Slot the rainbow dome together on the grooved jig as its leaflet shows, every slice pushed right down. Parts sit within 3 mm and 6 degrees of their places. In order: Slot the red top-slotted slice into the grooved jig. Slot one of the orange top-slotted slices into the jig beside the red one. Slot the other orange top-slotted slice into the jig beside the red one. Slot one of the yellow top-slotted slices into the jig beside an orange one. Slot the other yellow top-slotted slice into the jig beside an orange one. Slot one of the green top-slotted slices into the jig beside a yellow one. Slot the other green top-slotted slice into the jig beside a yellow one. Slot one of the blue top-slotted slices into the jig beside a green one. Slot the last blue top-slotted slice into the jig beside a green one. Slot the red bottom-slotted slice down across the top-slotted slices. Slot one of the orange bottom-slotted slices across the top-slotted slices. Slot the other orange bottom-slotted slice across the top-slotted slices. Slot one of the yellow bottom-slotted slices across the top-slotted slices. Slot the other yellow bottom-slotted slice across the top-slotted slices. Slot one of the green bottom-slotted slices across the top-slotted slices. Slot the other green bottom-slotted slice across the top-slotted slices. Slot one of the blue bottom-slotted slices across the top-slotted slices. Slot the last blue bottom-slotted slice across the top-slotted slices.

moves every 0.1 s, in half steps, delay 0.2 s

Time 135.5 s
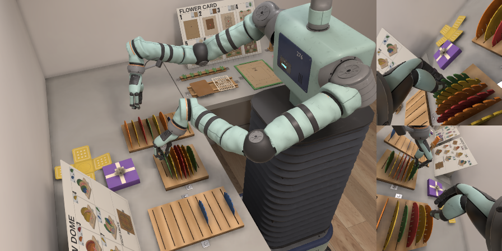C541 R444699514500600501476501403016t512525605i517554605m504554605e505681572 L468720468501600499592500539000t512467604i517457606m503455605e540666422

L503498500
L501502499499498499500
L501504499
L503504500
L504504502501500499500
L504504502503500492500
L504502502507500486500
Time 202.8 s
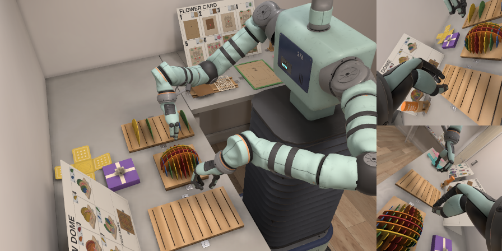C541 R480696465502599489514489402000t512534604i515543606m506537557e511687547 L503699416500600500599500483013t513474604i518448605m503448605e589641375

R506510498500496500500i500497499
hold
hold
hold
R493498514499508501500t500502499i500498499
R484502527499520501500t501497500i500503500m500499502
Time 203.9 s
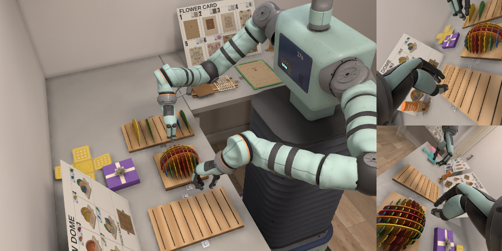C541 R476701471499599486498486401002t512528604i514550605m505536561e513691554 L503699417500600500599500483013t513474604i518448605m503448605e589641375

R449510572496556504500e531528532
R450510571496556504500t500501501
R449512569496556504500
R447510570494556505500
R447510570494556505500
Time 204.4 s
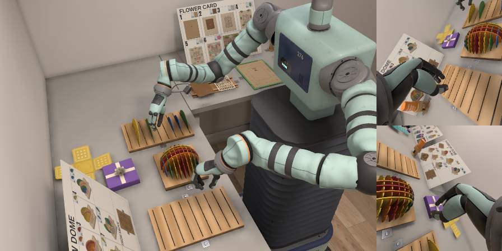C541 R461704490488598485449481416007t512525604i513553605m505537563e520698565 L503699417500600500599500483013t513474604i518448605m503448605e589641375

R449512569496558504500
R450512568496558504500
R452518564497552505500
R458530558498546504500
R472546541499534501500
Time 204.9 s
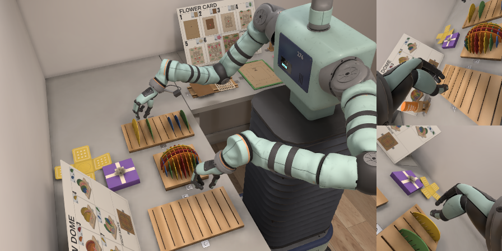C541 R445708509478597488414475457006t512526605i513553605m505537563e526703567 L503699417500600500599500483013t513474604i518448605m503448605e589641375

R486556520499518501500
R495548507
R501532501501502501500
R501514501
R501502501
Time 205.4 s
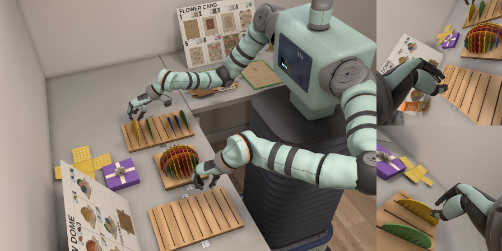C541 R438720518474596493406473480006t512526605i513553605m505537563e530705567 L503699417500600500599500483013t513474604i518448605m503448605e589641375

hold
hold
R501498501499500499500
R501500501497500497500
R503498503
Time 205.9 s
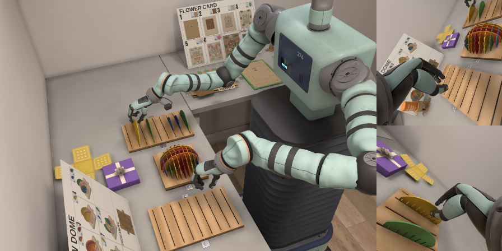C541 R438723518473596493406473481006t512526605i513553605m505537563e531706567 L503699417500600500599500483013t513474604i518448605m503448605e589641375

hold
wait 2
Rt500505500i500496500
hold
Rt500506500i500496500
Rt500505500i500496500
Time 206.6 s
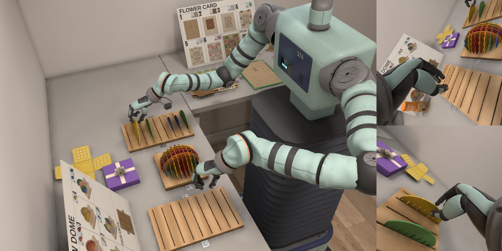C541 R438723518475596492405474481005t512527605i513553605m505537563e530706567 L503699417500600500599500483013t513474604i518448605m503448605e589641375

Rt500505500i500496500
Rt501505500i501496500
Rt500502500
Rt501505498i501495498m500500499
Rt501506497i501494497m500500497
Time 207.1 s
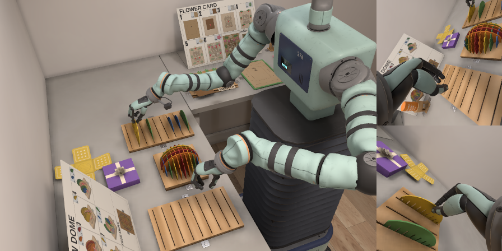C541 R438723518475596492405474481000t512534605i513547606m505537563e530706567 L503699417500600500599500483013t513474604i518448605m503448605e589641375

Rt501508497i501493497
Ri501493498m500500497
R501490501m500500497
R501476501t501506498i501492498
R501456501m500500497
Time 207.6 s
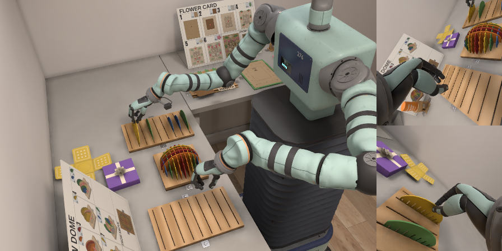C541 R438723518475596492405474481000t513536604i514546606m505537559e530706567 L503699417500600500599500483013t513474604i518448605m503448605e589641375

R501434501
R506414495500496500500
R512396487501488499500
R524410473503476497500
R538446453503460497500
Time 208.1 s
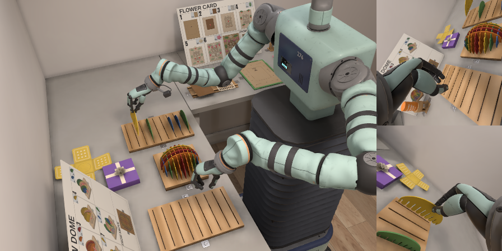C541 R439706517475596492406474478000t513535604i514545606m505537556e527704564 L503699417500600500599500483013t513474604i518448605m503448605e589641375

R548474442503450497500
R551490439504448496500
R552496438504448496500
R551498437504446496500
R551498437504446496500
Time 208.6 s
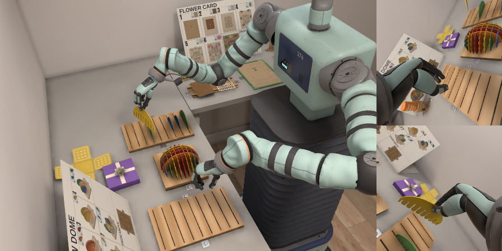C541 R450695503481597487422477442000t513535604i514545606m505537556e522700562 L503699417500600500599500483013t513474604i518448605m503448605e589641375

R551498437504448496500
R551500437504448496500
R551498437503446497500
R551498437502446496500
R551498437503448495500
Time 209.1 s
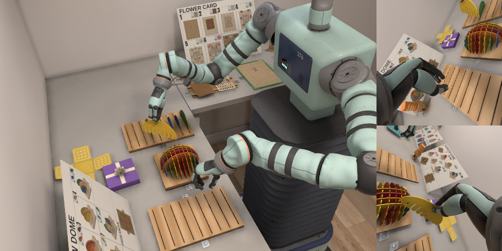C541 R465696485491598485460483410000t513535604i514545606m505537556e518696558 L503699417500600500599500483013t513474604i518448605m503448605e589641375

R549498441504450496500
R545498445503454497500
R540500451503460497500e482472468
R532506464503468497500e484474476
R523510475501478499500e493484483
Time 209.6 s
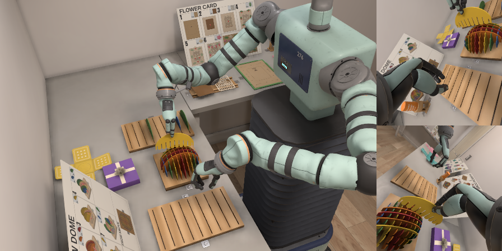C541 R478696468500599487505487401000t513535604i514545606m505537556e513690549 L503699417500600500599500483013t513474604i518448605m503448605e589641375

R515514487499486499500e498494491
R507512496499494499500e499498499
R503504500
R501498501500500500500
R503498503
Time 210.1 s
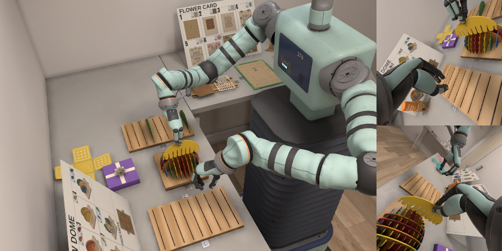C541 R482699462503599489520488403000t513535604i514545606m505537556e511686545 L503699417500600500599500483013t513474604i518448605m503448605e589641375

hold
R500504506499500499500
R498518513495500497500
R498524513495500497500
R499522508
R501516504
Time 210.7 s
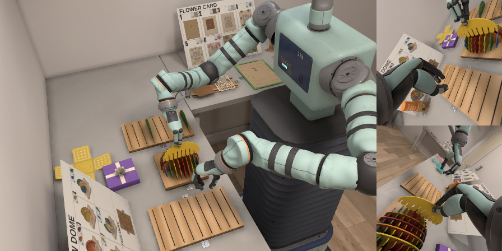C541 R482703464505599487520486403000t513535604i514545606m505537556e512688546 L503699416500600500599500483013t513474604i518448605m503448605e589641375

hold
hold
hold
R503508500504500502500
R503520497510502502500e493492498
R502526496512502505500e487488501
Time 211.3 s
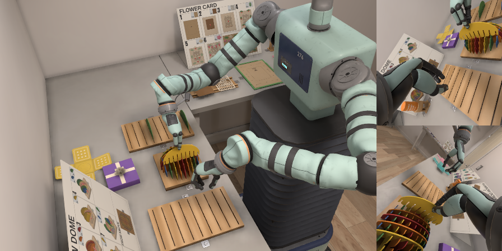C541 R482706464506599486520486403000t513535604i514545606m505537556e513689547 L503699416500600500599500483013t513474604i518448605m503448605e589641375

R503528497512500505500
R503520500512500505500
R501512501511500504500
R501508501510500505500
R501508501510500505500
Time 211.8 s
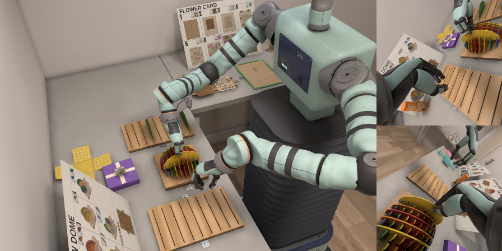C541 R482713463502600498520497402000t513535604i514545606m505537556e512688546 L503699416500600500599500483013t513474604i518448605m503448605e589641375

R503506503508500503500
R503506503508500503500
R501506501508500503500
R501506501508500503500
R501506501508500503500
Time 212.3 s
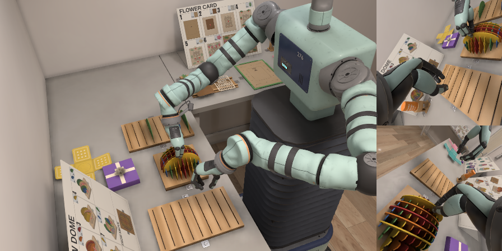C541 R482716463498600507520507402000t513535604i514545606m505537556e511686544 L503699417500600500599500483013t513474604i518448605m503448605e589641375

R501508501508500503500e492486494
R503508503508500503500e489482496
R503506503508500503500e492486497
R503508503507500502500
R500506503504500502500
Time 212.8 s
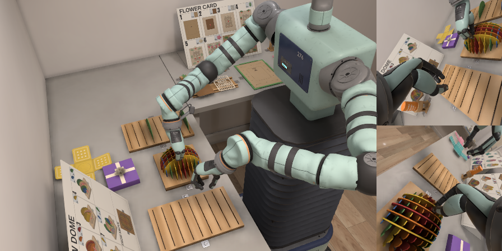C541 R482719463495599515520516403000t513536604i514544605m505537556e509684543 L503699417500600500599500483013t513474604i518448605m503448605e589641375

R500502503
R501502504501500501500
hold
R500500503
Rt502506498i501495498
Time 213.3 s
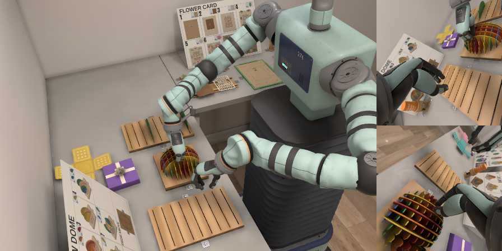C541 R482720463493598519519520404000t512534605i514544606m505537556e509683542 L503699417500600500599500483013t513474604i518448605m503448605e589641375

Rt500502500i500498500
R503498503t499500500i500501500
R501496501t500499500i500501500
R501494501t500498499i500501499
R503488500t500498500i499504500
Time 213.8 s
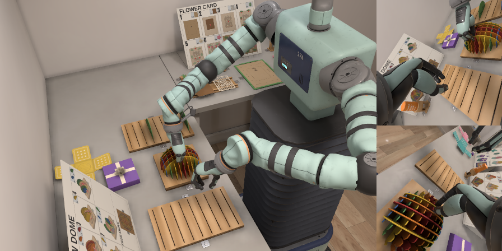C541 R482720463493598519519520404000t512533605i514545606m505537556e509683542 L503699417500600500599500483013t513474604i518448605m503448605e589641375

R504478499t500495500i499509500m500500501
R503466497t500494499i498513499m500500504
R504460502499504499500t501496499i500507498m500500505
R504464526496518501500i500502500m500500502
R504472553493532504500m500500502
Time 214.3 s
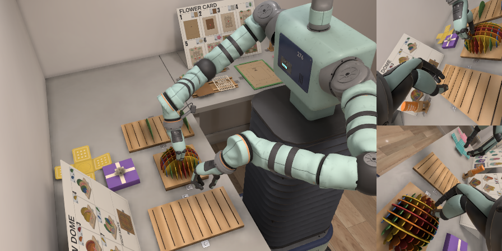C541 R482715462493598519519520404005t512527604i513553605m505537558e508681541 L503699417500600500599500483013t513474604i518448605m503448605e589641375

R504484574493544504500m500500502
R506494585491550505500
R507498590490552504500
R504498590490554504500m500500501e531532587
R504498590491554505500e538530579
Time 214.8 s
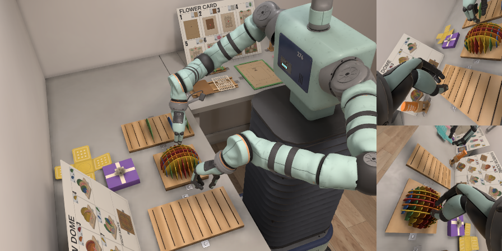C541 R483710479495599513482512402006t513526604i513553606m505537562e508686560 L503699417500600500599500483013t513474604i518448605m503448605e589641375

R506498588491554505500e542524575
R506498588491554505500e545520572
R506498591491554505500e548520567
R506498591491554505500
R504498590491554505500
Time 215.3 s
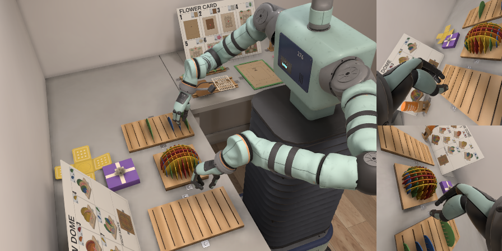C541 R484710503496600505435501424006t513526604i513553606m505537562e519693583 L503699417500600500599500483013t513474604i518448605m503448605e589641375

R504498587491554505500
R506502585491552505500
R505522578493548504500
R504542565496540504500
R503554540497524503500
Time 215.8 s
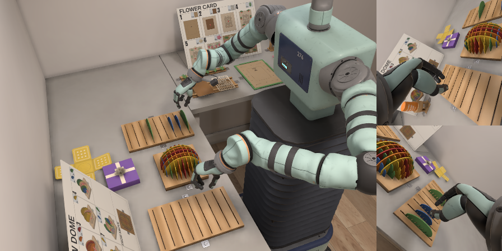C541 R485711527492600498407492465006t513526604i513553606m505537562e534698599 L503699417500600500599500483013t513474604i518448605m503448605e589641375

R502560514
R501548504501502501500
R501530501
R503514500
hold
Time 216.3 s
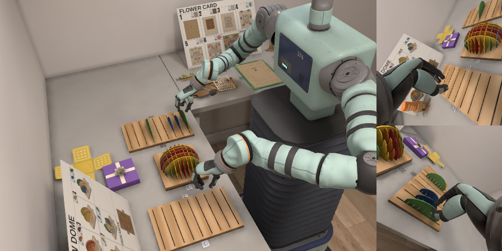C541 R485725534490599497403490480006t513526604i513553606m505537562e547700604 L503699417500600500599500483013t513474604i518448605m503448605e588641375

R501498501
hold
hold
R501494501
R500494503499500499500
hold
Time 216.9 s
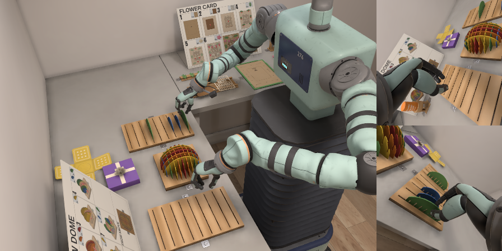C541 R485726534490599498403490480006t513526604i513553606m505537562e547701604 L503699417500600500599500483013t513474604i518448605m503448605e588641375

hold
Rt500501501i500496500
R503496500t500503501i501494500
Rt500504500i501493499
Rt500506500i501493500
R501498501t499506500i500495500
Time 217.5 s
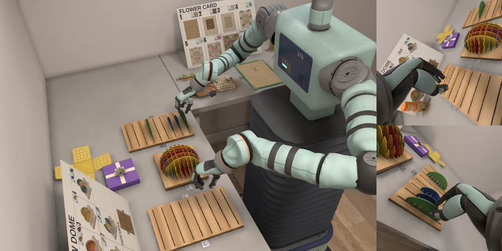C541 R485726534491600497403490480004t513527605i513550606m505537562e547700604 L503699417500600500599500483013t513474604i518448605m503448605e588641375

Rt500505500
hold
Rt501505498i501495498m500500499
Rt501507497i501493497m500500497
Ri501494498
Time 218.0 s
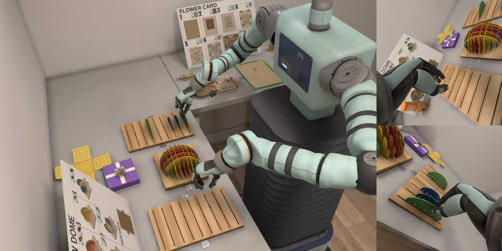C541 R485726534491600497403490480000t513532605i514544606m505537562e547700604 L503699417500600500599500483013t513474604i518448605m503448605e588641375

Ri501496499m500500497
Rm500500497
hold
R501494501m500500497
R501484501
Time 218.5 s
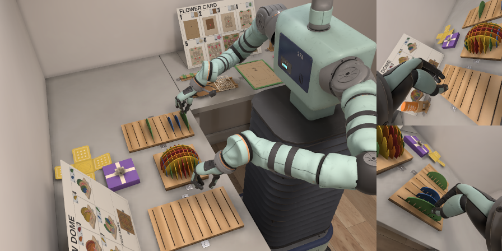C541 R485726534491600497403490480000t513532605i515542605m505537558e547700604 L503699417500600500599500483013t513474604i518448605m503448605e588641375

R503468500
R503444500
R501422499
R499404493500494500500e447486483
R497396484500484500500
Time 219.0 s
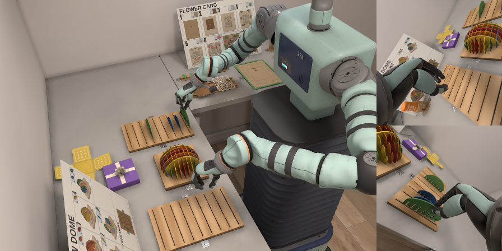C541 R485719534491600497403490480000t513532604i515542605m505537555e545700603 L503699417500600500599500483013t513474604i518448605m503448605e588641375

R494424466501468501500
R492460448500454500500
R489484443500448500500
R489494443499446501500
R489496443497446500500e475496474
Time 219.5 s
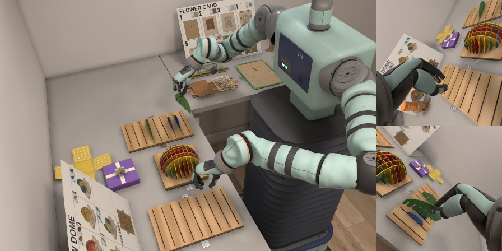C541 R484698526491600495410490458000t513532604i515542605m505537555e530695599 L503699417500600500599500483013t513474604i518448605m503448605e588641375

R490498440497446500500e472496466
R490498440499448501500e468492464
R488498441499448501500e466490461
R488498441497446500500e466490455
R489498443497446500500e465488451
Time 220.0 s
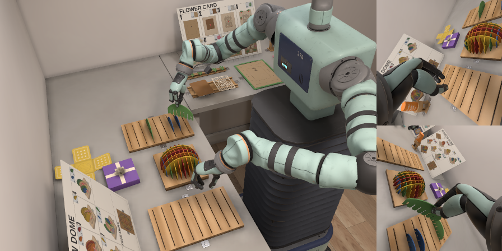C541 R481698510495599491442490419000t513532604i515542605m505537555e522692591 L503699417500600500599500483013t513474604i518448605m503448605e589641375

R489496443499448501500e465486445
R491496441499448501500
R492498446499452501500
R492500454499458501500
R493508461499466501500
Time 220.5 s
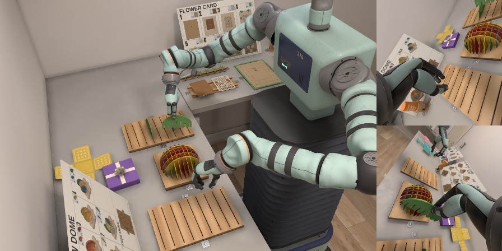C541 R477698493500599489490489401000t513532604i515542605m505537555e512688577 L503699417500600500599500483013t513474604i518448605m503448605e589641375

R495516470499474501500
R500520484500484500500
R502520496500494500500
R501510501t502507498
hold
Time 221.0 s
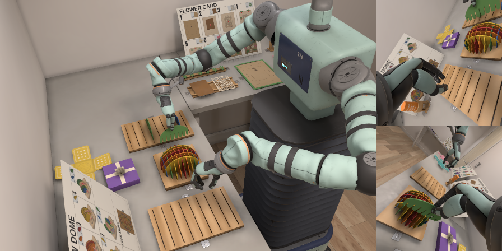C541 R476702483503599489520489403000t513532604i515542605m505537555e508685565 L503699417500600500599500483013t513474604i518448605m503448605e589641375

R501498501
R501498501
R501500501
R502512496500504500500
R503524492500506500500
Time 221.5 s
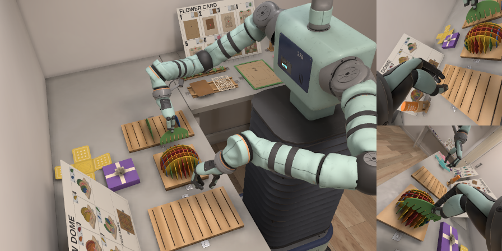C541 R476704482503599489520489403000t513532605i515542605m505537555e508685565 L503699417500600500599500483013t513474604i518448605m503448605e589641375

R503524495
R503520500
R503510503
hold
hold
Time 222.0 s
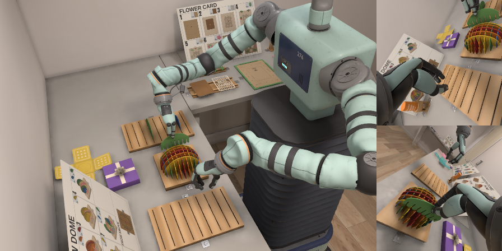C541 R476710481503599489517489402000t513532605i515542605m505537555e510688564 L503699417500600500599500483013t513474604i518448605m503448605e589641375

hold
R500504503496500501500
R500510506490500498500
R501514507486500496500e520522498
R500516506485500498500e521524497
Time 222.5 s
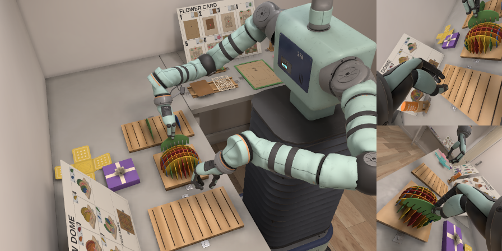C541 R476711481503599487517486402000t513532605i515542605m505537555e511689564 L503699417500600500599500483013t513474604i518448605m503448605e589641375

R500518506486500496500
R501520504486500496500
R501520504488502495500
R503520500490500495500
R503518500492500497500
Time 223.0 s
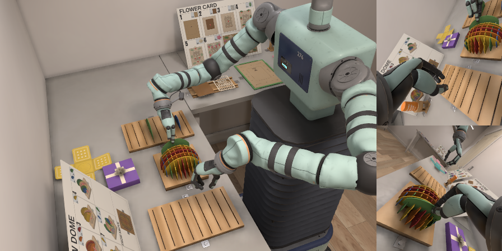C541 R475717482507596473516473405000t513532605i515542605m505537555e516695565 L503699417500600500599500483013t513474604i518448605m503448605e589641375

R501516501492500497500
R501516501493500498500t500507498i500493498
R501514501496500498500
R501506501497500500500
hold
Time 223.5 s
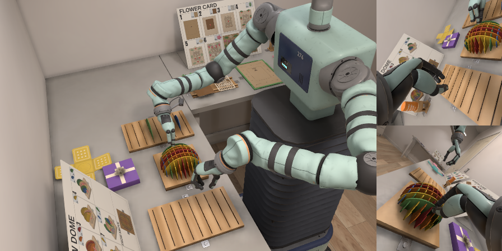C541 R476722481510594466515465408000t513534604i514543605m505537555e520698564 L503699417500600500599500483013t513474604i518448605m503448605e589641375

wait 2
Rt501505499i501494498
R501496501t500502500i500498500
Rt500499500i500501500
R501494501t500499500i500501500
R500488503t500498499i500502500
